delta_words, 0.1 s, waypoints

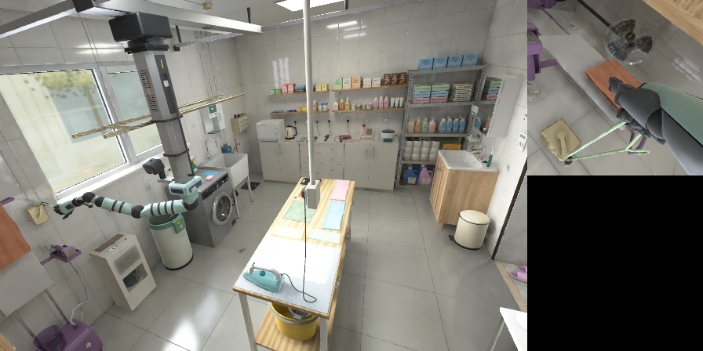R -1516 745 1459, -87 8 48, -43 31 -85, 0, tips 60 97 79, 22 52 75, 5 53 75, -12 51 76, -29 49 68. Base. Camera 2083, -5 41 91, 99 11 0

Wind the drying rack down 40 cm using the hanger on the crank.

R left 7 down 1 away 11 cw 1i500500500m500500501r500499499l500500501 B500500500
